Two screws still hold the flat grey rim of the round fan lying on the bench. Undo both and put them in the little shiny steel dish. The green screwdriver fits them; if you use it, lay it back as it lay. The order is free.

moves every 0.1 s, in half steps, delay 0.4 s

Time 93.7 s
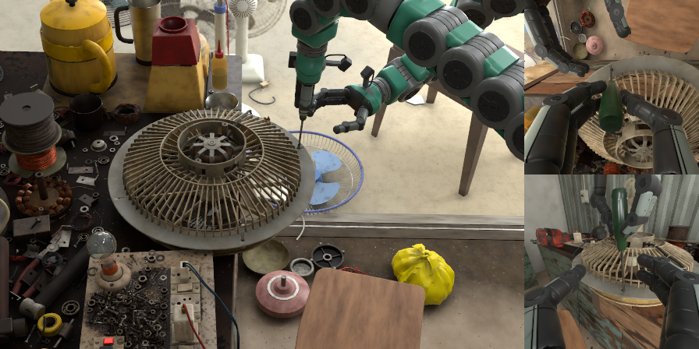C542 R540763577423499436436495577065t500458645i512540646m488541647e617707608 L527750571496600507494507400011t500516644i512486645m488490646e576677523

hold
L500500500498502500500
L500496500498504500500
L500494502
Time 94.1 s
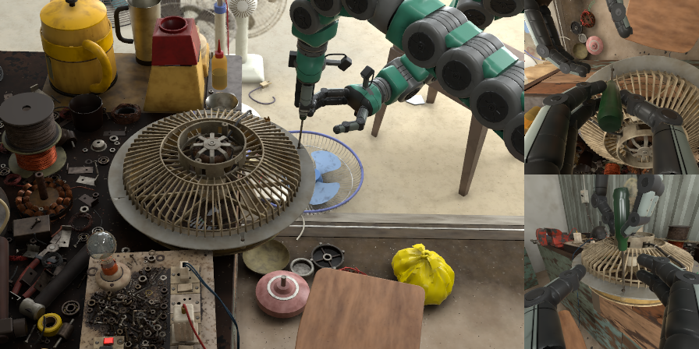C542 R540763577423499436436495577065t500458645i512540646m488541647e617707608 L527750572496600507494507400011t500516644i512486645m488490646e576677524

L503494504t500480491i500517493m500515493
L500498502t500483493i500515494m500513494
L498502500
L498504498
hold
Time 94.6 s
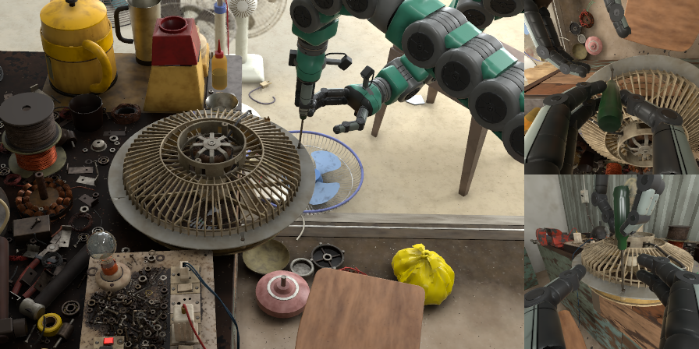C542 R540763577423499436436495577065t500458645i512540646m488541647e617707608 L527750572496600506492506400011t500516644i512486645m488490646e576678524

hold
L500498500
hold
hold
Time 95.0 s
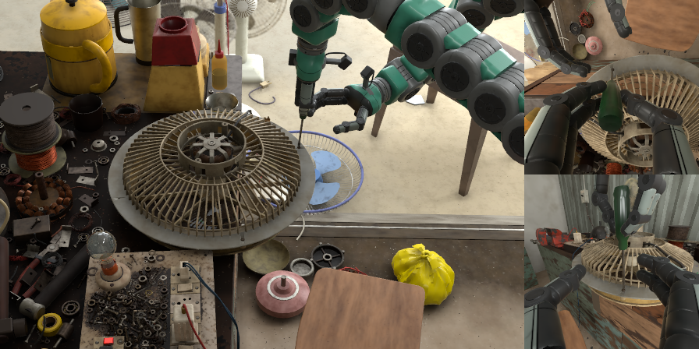C542 R540763577423499436436495577065t500458645i512540646m488541647e617707608 L527750572496600506492506400012t500517645i512486646m488490646e576678524

hold
L502500500
hold
L500500500
hold
L500502498
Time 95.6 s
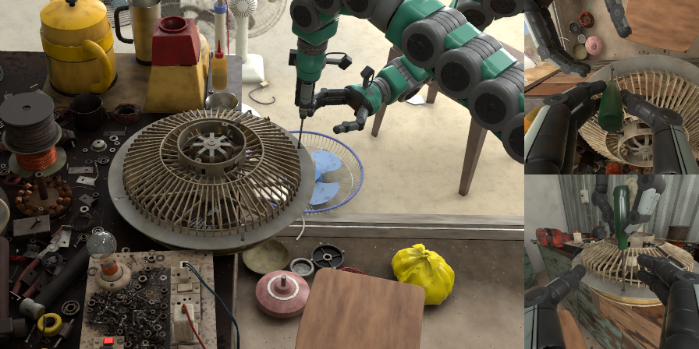C542 R540763577423499436436495577065t500458645i512540646m488541647e617707608 L527750572496600506492506400012t500517645i512486646m488490646e576678524

hold
L500500498
hold
hold
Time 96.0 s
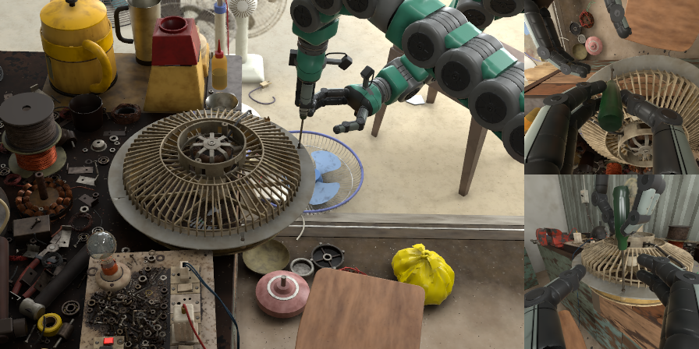C542 R540763577423499436436495577065t500458645i512540646m488541647e617707608 L527750572496600506492506400012t500517645i512486646m488490646e576678524

L500500498
hold
hold
L500500498
L500500498500504500500
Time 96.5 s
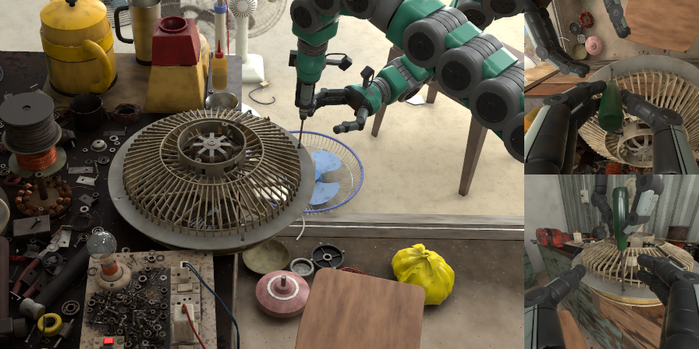C542 R540763577423499436436495577065t500458645i512540646m488541647e617707608 L527750571496600506492506400012t500517645i512486646m488490646e576677524

L500500498500506500500
L502500500500498500500
L502502502500490500500
L501502504500494500500
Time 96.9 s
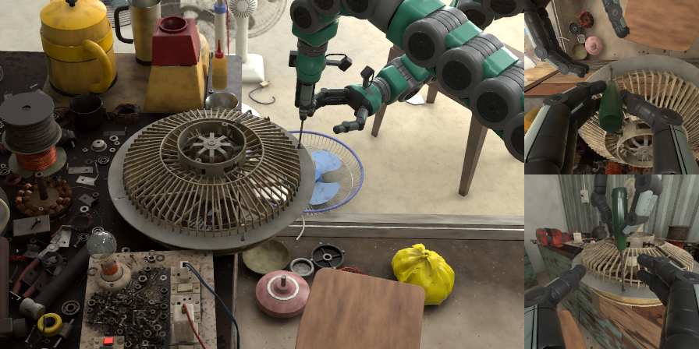C542 R540763577423499436436495577065t500458645i512540646m488541647e617707608 L527750571496600506491506401012t500517645i512486646m488490646e576677524

L499502504500502500500
Lt500479490i500517493m500515493
Lt500477488i500519492m500517492
Lt500474487i500521491m500519491
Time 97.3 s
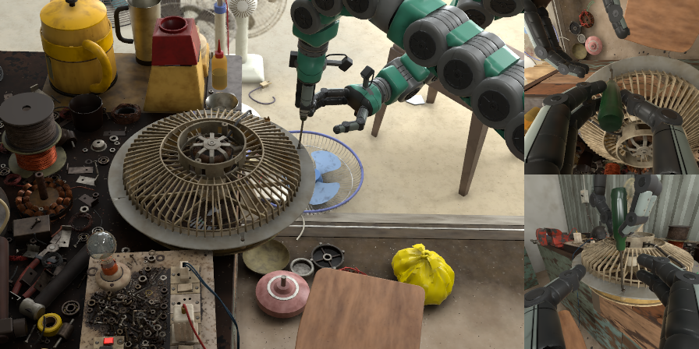C542 R540763577423499436436495577065t500458645i512540646m488541647e617707608 L527750571496600506494506400012t500517645i512486646m488490646e576677524

Lt500475487
hold
L500498502
L500494502
L503492504t500477489i500519491m500517492
L503494504t500483493i500515494m500513495
L500498502
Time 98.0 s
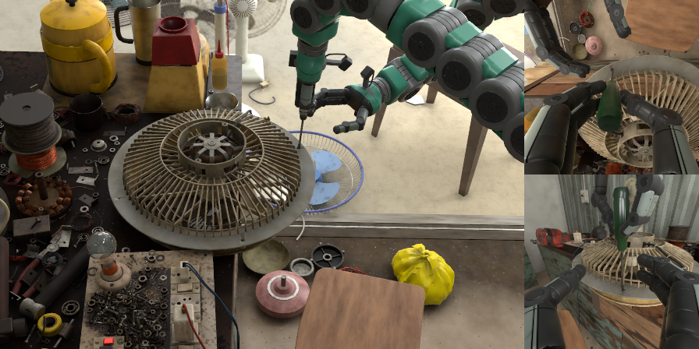C542 R540763577423499436436495577065t500458645i512540646m488541647e617707608 L527750571496600506492506400011t500516644i512486646m488490646e576678524

L498502498m500513494
Lt500482492
hold
hold
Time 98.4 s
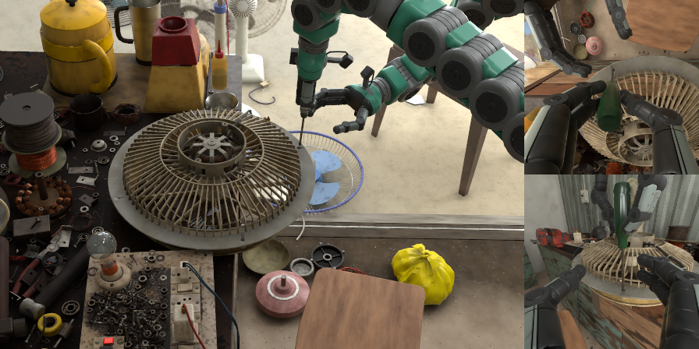C542 R540763577423499436436495577065t500458645i512540646m488541647e617707608 L527749572496600506492506400012t500517644i512486646m488490646e576678524

L498504500
L496506501
hold
L500502500
L500502500
